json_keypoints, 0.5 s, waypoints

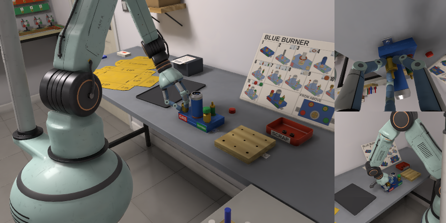R 379 -42 914, -4 -55 -84, 58 -70 43, 25, tips 0 -18 145, 19 3 145, -22 12 145. Base. Camera -367 -664 1404, 64 61 -46, 65 -75 -9
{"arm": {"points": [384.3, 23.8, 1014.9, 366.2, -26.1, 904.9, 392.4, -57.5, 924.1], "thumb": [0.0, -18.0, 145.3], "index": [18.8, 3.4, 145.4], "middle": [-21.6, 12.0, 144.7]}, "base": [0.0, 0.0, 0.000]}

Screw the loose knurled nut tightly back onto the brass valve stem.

{"arm": {"points": [383.4, 21.7, 1014.7, 385.5, -32.8, 906.8, 373.2, -55.4, 922.1], "thumb": [0.0, -15.0, 144.3], "index": [9.1, 6.7, 142.8], "middle": [-19.6, 11.0, 143.7]}, "base": [0.1, 0.0, 0.000]}
